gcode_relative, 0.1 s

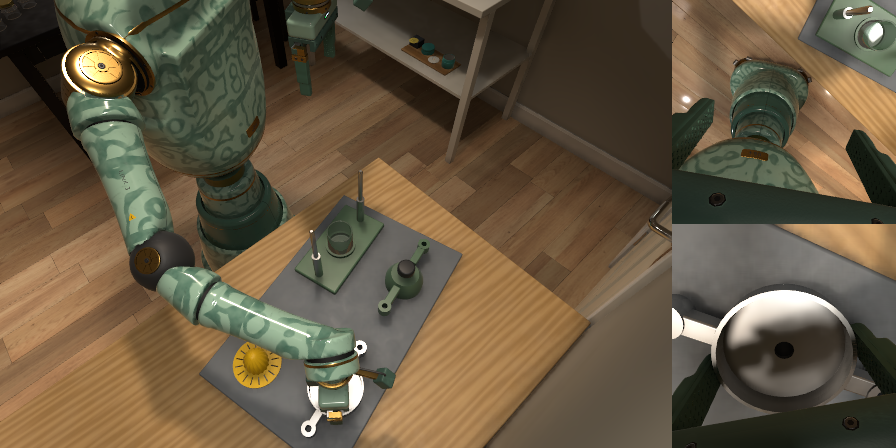R 537 -480 26, -1 0 -100, 36 -93 0, 103. L 348 -20 349, 0 0 -100, 0 -100 0, 110. Base. Camera 633 -632 826, -23 51 -83, 94 34 -5

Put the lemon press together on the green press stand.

T1 G91 G1 X-0.3 Y0.4 Z0.9 A0.0 B0.0 C0.0 S93.4
